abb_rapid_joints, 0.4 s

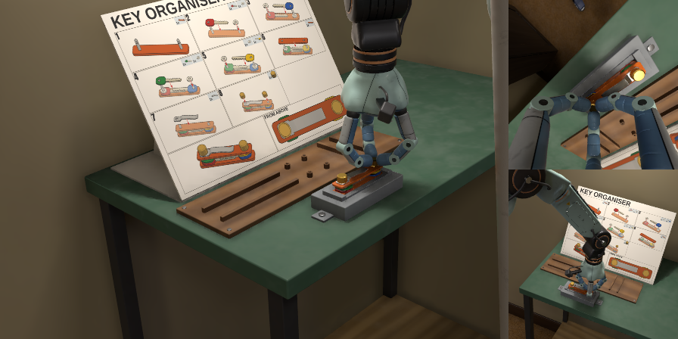R joints 34 36 100 6 38 -57, 412 -293 43, 1 -1 -100, 95 30 0, 9, tips 0 -13 132, 11 6 132, -10 7 132. Torso joints 292. Base. Camera -171 484 495, 67 -61 -43, -70 -71 -6
MoveAbsJ [34.3,36.1,100.2,6.1,37.7,-56.5], vmax, fine, tool0;
g_MoveTo 8.8;
Set_thumb [0.0,-12.8,131.9];
Set_index [10.7,5.8,131.7];
Set_middle [-10.1,6.8,132.1];
Set_torso [291.5];
Set_base [0.0,0.0,0.0];

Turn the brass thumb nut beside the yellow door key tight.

MoveAbsJ [34.2,36.1,100.1,5.9,37.8,-0.4], vmax, fine, tool0;
g_MoveTo 0.0;
Set_thumb [0.0,-9.1,129.8];
Set_index [5.0,2.7,127.8];
Set_middle [-5.2,0.9,127.2];
